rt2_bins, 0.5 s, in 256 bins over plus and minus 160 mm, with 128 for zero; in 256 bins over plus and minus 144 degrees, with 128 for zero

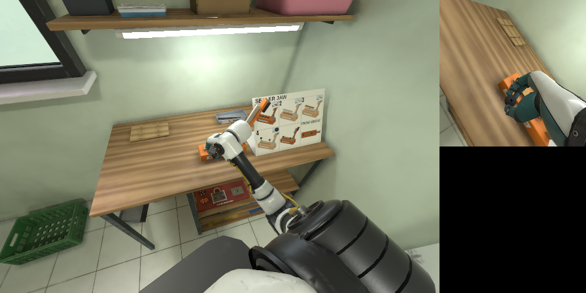R 464 -297 901, 0 0 -100, 99 16 0, 19, tips 15 30 124, 24 64 125, 6 64 125, -10 41 57, -21 41 52. Base. Head -34 45. Camera 75 -49 1450, 56 -39 -73, -56 -83 2

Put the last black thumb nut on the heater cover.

0 169 128 135 128 128 166 244 128 129 128 127 127 127 128 128 128 128 129 127 128 129 127 128 128 128 128 128
